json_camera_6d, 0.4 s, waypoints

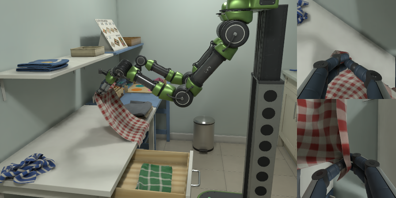R -232 -107 1713, -93 36 -2, -34 -89 -30, 0, tips 0 -2 145, 12 3 147, -12 4 147. L -282 -44 1498, -63 69 35, -16 -56 82, 0, tips 0 3 145, 12 -3 147, -12 -4 147. Base. Camera 1451, -3 -96 -28
{"right": {"position": [-0.232, -0.107, 1.713], "rotation": [0.130, 0.271, -0.954, -0.338, -0.892, -0.299], "gripper": 0.000, "thumb": [0.000, -0.002, 0.145], "index": [0.012, 0.003, 0.147], "middle": [-0.012, 0.004, 0.147]}, "left": {"position": [-0.282, -0.044, 1.498], "rotation": [-0.762, -0.458, -0.458, -0.157, -0.555, 0.817], "gripper": 0.000, "thumb": [0.000, 0.003, 0.145], "index": [0.012, -0.003, 0.147], "middle": [-0.012, -0.004, 0.147]}, "base": [0.000, 0.000, 0.000]}

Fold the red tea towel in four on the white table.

{"right": {"position": [-0.260, -0.084, 1.729], "rotation": [0.130, 0.269, -0.954, -0.358, -0.885, -0.298], "gripper": 0.000, "thumb": [0.000, 0.023, 0.129], "index": [0.012, -0.016, 0.136], "middle": [-0.012, -0.018, 0.135]}, "left": {"position": [-0.311, -0.022, 1.514], "rotation": [-0.774, -0.442, -0.454, -0.164, -0.551, 0.818], "gripper": 0.000, "thumb": [0.000, -0.022, 0.128], "index": [0.012, 0.017, 0.135], "middle": [-0.012, 0.016, 0.136]}, "base": [0.000, 0.000, 0.000]}
